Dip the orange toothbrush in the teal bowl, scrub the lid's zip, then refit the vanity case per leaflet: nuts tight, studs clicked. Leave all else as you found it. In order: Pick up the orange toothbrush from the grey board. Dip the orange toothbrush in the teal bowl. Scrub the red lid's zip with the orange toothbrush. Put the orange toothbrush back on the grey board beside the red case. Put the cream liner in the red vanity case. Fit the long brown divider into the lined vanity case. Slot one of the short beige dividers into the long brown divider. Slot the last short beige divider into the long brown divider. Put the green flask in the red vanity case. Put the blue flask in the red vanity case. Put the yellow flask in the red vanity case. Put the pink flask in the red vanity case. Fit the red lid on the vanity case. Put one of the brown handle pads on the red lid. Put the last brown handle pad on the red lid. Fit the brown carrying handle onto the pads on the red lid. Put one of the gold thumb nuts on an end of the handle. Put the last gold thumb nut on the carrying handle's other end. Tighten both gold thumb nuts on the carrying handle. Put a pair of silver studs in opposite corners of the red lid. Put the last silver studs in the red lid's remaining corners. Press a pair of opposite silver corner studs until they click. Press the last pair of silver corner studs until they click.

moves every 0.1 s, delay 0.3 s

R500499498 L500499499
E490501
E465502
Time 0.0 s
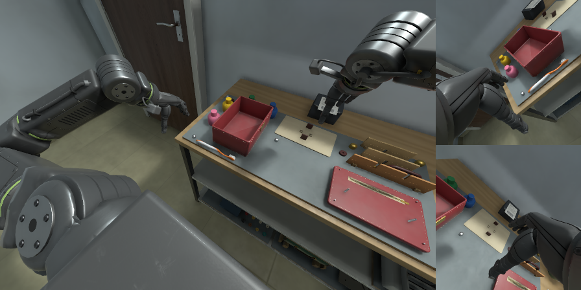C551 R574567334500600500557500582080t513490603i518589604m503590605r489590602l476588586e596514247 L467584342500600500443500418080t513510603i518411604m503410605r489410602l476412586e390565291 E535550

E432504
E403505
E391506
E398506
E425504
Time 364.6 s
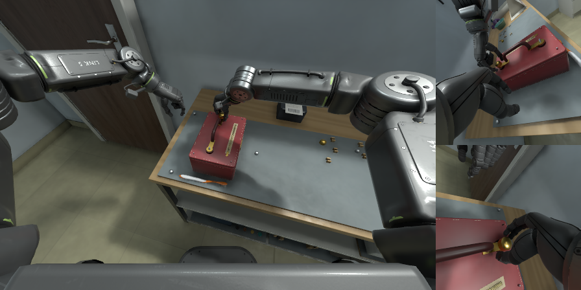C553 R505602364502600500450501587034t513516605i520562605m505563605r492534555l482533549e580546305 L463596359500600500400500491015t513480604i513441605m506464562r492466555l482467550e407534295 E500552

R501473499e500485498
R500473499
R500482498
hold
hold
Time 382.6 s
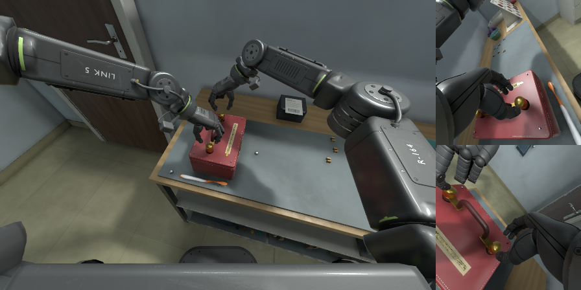C553 R505593365500600500400500503034t513516605i520562605m506562605r492534556l482533550e573552308 L494593325500600500401500489034t512484605i520437606m505438605r492466556l482467550e414515291 E500552

R500525499t500503500i500498500m500499500r500501500l500500499 L501524500t500495499i500503499m500502499r500500499l501500500
R500523499t500509499i499496500m500496500r500500499 L500522500t501486497i499507499m500506499r500500498l500500499
R500514499t502519494i499490498m500490497r500500498l500500498 L500514499t500506502i501498501m500498502r500500501l500500501
Rt500502500i500499500m500499500r500500501l500500501 Lm500498501
R500502498t500495501i501503501m500503501r500500501 Lt499507502
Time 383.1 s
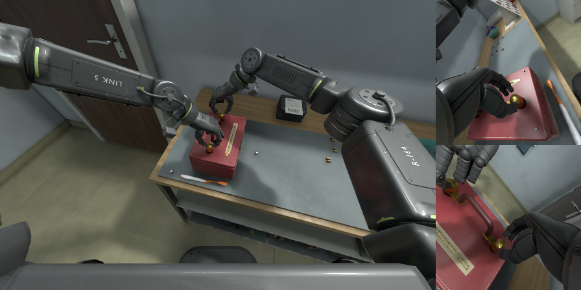C553 R504599365500600500400500503025t513522604i520559605m505560604r492534555l482533550e573555308 L494599326500600500401500489021t513475603i519442604m505442604r492466555l482467549e415517293 E500552

Rt500493502i501504501 Li500499500
Rt500493501 Lt500501500
Rt500498500i500501500 L500499499
hold
Rt500502500
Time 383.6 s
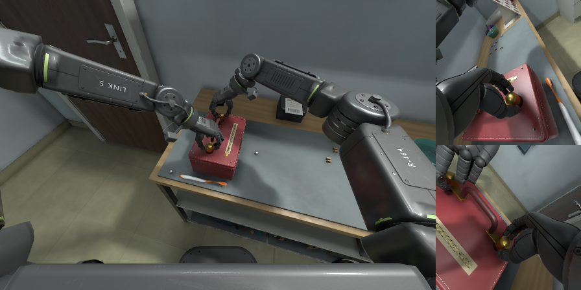C553 R504602364500600500400500503028t512519605i520559605m505560605r492534555l482533550e573557307 L494602326500600500401500489029t512482605i520440605m505440605r492466555l482467550e416519294 E500552

Rt500501500
hold
hold
Rt500506500i500494500m500495500 Lt500494500i500505500m500505500
R500499498500499500500 L500499500
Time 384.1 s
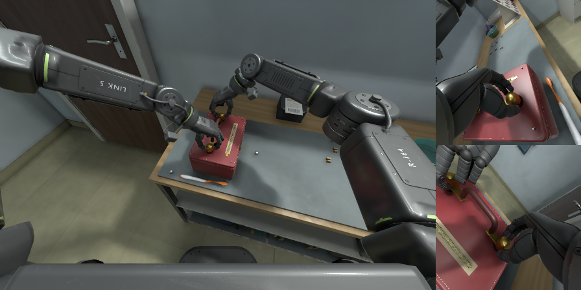C553 R505602365500600500400500503028t513519605i520560605m505560605r492534555l482533550e573557307 L494602326500600500401500489028t513481605i520440605m505440605r492466556l482467550e416519295 E500552

Ri500494500m500495500 L500500500500499500500t500494500i500505500
R500500499500503500500t500504499i499498499m500499499 L500501500500503500500t500495499
R500500499500523500500t502518494i498492497m500493497r500500498l501500498e516490496 L501501499500522500500t501482494i499508497m500506497r500500498l501500498
R501500499500545499500t504530487i498486495m499488494 L501500499500545500500t503471487i498514494m499512494
R501500499500560500500t505532485i498485494m499487494r500500497 L500500499500560500500t503471487i498514495r500500497
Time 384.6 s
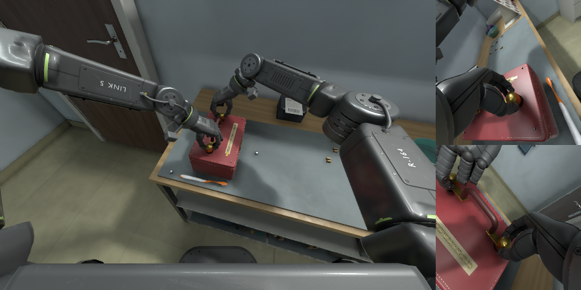C553 R504602364500600500400500502020t512522605i520555606m505555605r492534555l482533550e573557308 L494602326500600500401500489020t513477605i520444606m505445605r492466556l482467550e416519295 E500552

R500499498501563501500t505532484i498483493m499487494l501500498 L500499499499564499500t503470486i498515495m500512495l500500498e523540524
R499498498501547503500t505531485i497483494r500500498 L501499499499548499500t503469485i497517494m500513494r500500498
R499498499501527503500t504529487i497484495m500489496r500500498l500500498 L501499499499528499500t502471486i497517494r500500498l500500498
Rt504526489i497486496m501491497r500500498l500500498 Lt502474489i497515495m500512495r500500498l501500498
Rt504523491i499488496m501493497r500500498l500500498 Lt501478491i498512496m501509496r500500498
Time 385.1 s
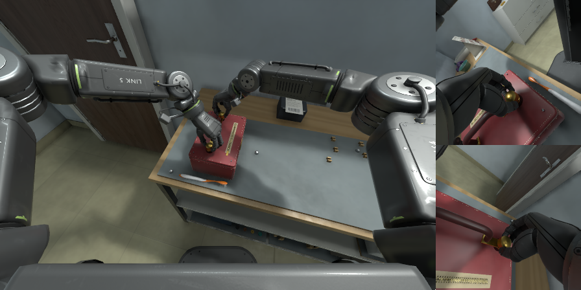C553 R505602365502600500424501564015t512526604i520554605m504553603r492534553l483533548e580546305 L494602326499600500415499553015t513474604i521445605m505446604r492466553l482467547e416534301 E500552

Rt503518494i499491497m500495498r500500498l500500498 Lt501481493i498511497m501508497r500500498l500499498
R499499499t503513496i499494498m500497499r500500498 Lt500484495i498509498m500506498r500500498l500500498
Rt502509498i499496499m500499500r500501498l500501498 Lt500486495m500505498r500499498l500500498
Rt501506499i500497500r500500499l500500499 Lt500491498i499505499m500503499r500500499l500500499
Rt500501500i500499500m500499500r500500501l500500501 L501499499t500498500i500501500m500501500r500500501l500500501
